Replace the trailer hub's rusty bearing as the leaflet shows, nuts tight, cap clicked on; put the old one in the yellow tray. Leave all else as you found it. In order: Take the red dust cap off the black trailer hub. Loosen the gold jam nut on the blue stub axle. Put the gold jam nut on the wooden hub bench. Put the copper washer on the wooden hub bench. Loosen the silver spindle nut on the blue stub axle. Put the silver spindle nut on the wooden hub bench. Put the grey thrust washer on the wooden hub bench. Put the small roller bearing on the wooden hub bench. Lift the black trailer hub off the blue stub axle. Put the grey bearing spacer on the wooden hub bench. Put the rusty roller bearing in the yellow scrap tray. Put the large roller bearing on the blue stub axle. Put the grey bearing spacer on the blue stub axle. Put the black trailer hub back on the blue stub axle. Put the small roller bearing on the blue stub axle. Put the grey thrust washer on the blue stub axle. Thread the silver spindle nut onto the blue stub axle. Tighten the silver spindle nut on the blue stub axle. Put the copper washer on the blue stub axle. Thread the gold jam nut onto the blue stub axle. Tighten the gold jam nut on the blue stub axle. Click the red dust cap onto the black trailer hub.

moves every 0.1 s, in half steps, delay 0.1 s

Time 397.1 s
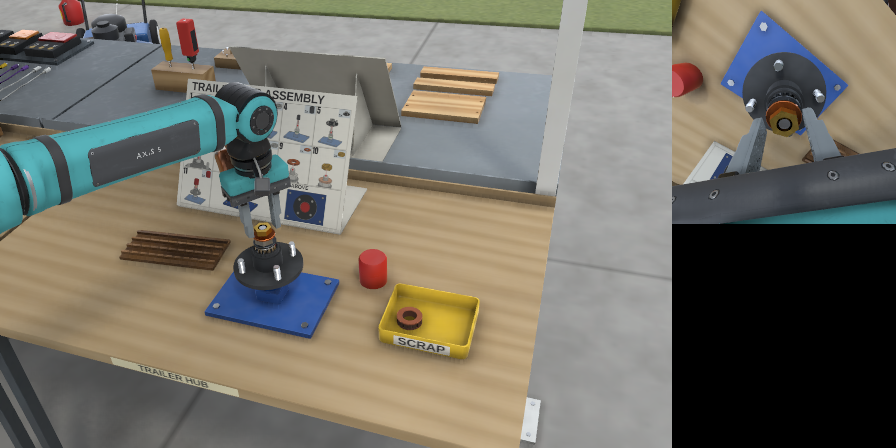C536 R455678488500600500420500440042

R499498499500354500500
R497498499500390500500
R497498499500434500500
hold
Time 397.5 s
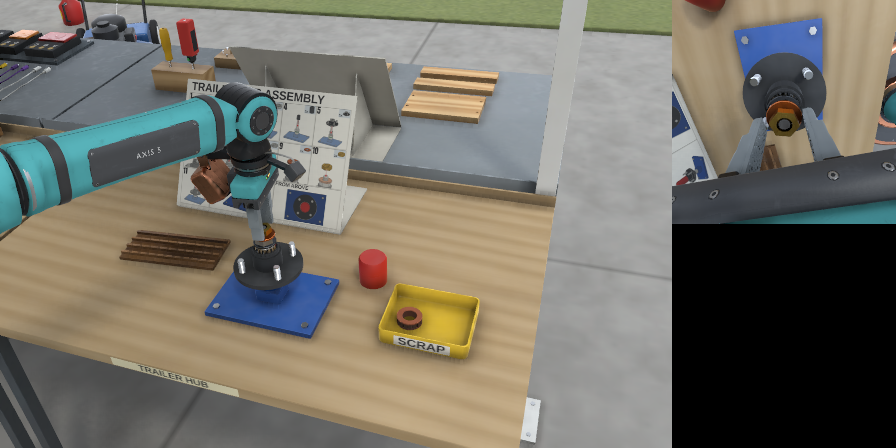C536 R455678488500600500485500401042

hold
hold
hold
R498498498500500500460
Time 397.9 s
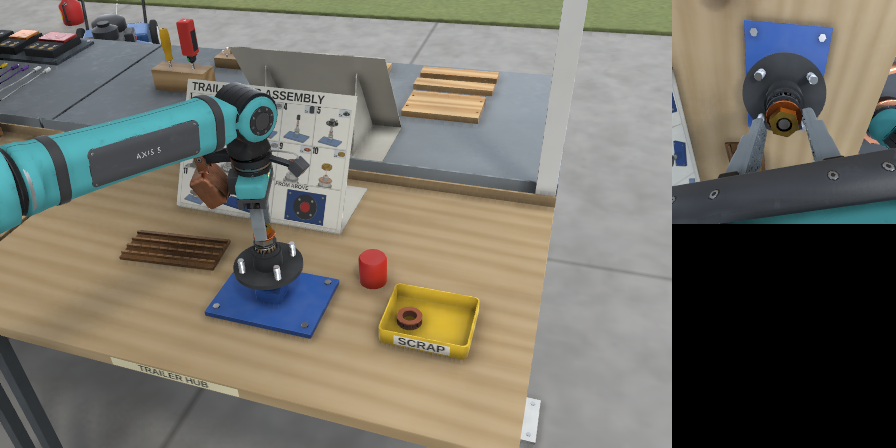C536 R455678488500600500497500400042

R498498498500500500460
R498498498500500500462
hold
R498498500500518500500
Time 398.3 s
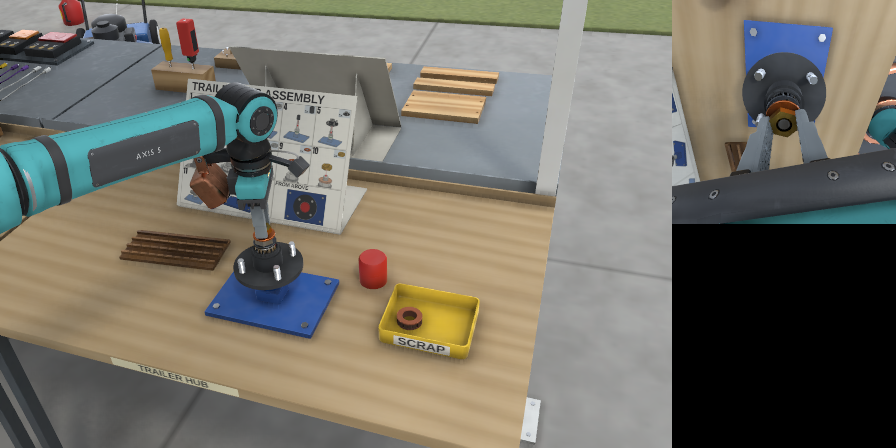C536 R455678488500600500497500400027

R498498500500560500500
R498498500500604500500
R498498500500632500500
R498498499500644500500
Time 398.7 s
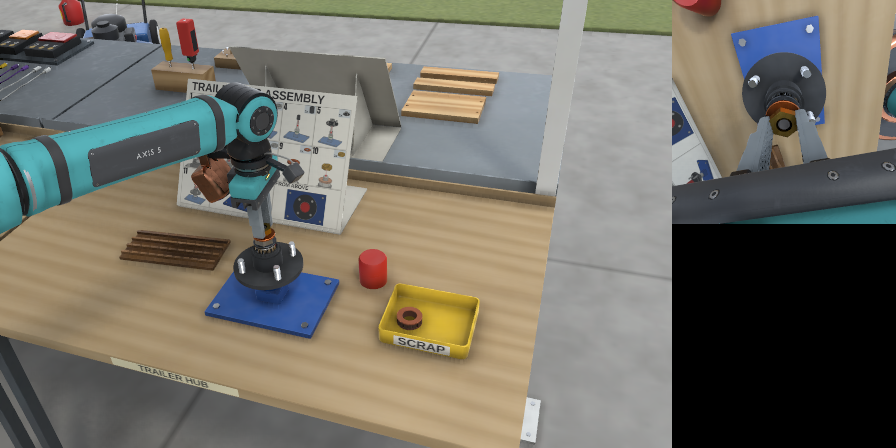C536 R455678488500600500464500407027

R497498499500648500500
R499498498500650500500
R498498499500650500500
R498498499500650500500
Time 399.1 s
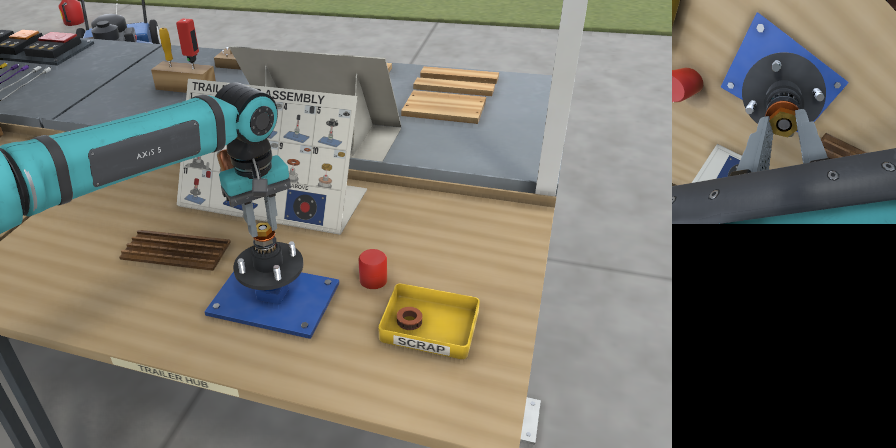C536 R455678488500600500407500462027

R498498499500650500500
R498498500500650500500
R498498500502650500500
R500498500502650499500
